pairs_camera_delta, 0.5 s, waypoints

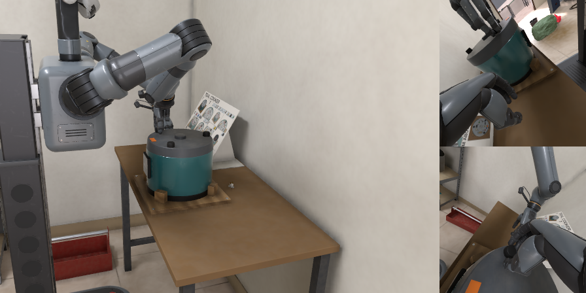R -231 -70 1542, -4 95 32, -22 -32 92, 29, tips 17 24 124, 26 70 125, 6 69 125, -13 40 66. L -254 -19 1755, -4 94 33, -52 -30 80, 29, tips 17 -24 123, 26 -70 125, 6 -69 124, -13 -40 67. Base. Camera 682, 5 -94 -33

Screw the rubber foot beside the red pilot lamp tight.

R: position x=-1 y=-2 z=+2 rotation rx=+1.2 ry=-28.9 rz=-9.6 grip=-1 thumb thumb_x=+0 thumb_y=+0 thumb_z=+0 index index_x=+0 index_y=-1 index_z=+0 middle middle_x=+0 middle_y=-1 middle_z=-1 ring ring_x=+0 ring_y=+0 ring_z=-1 | L: position x=+0 y=+0 z=+0 rotation rx=-0.5 ry=-0.1 rz=+0.3 grip=+1 thumb thumb_x=+0 thumb_y=+0 thumb_z=+0 index index_x=+0 index_y=+1 index_z=+0 middle middle_x=+0 middle_y=+0 middle_z=+0 ring ring_x=+0 ring_y=+0 ring_z=+0 | base forward=+0 left=+0 turn_left=+0.0
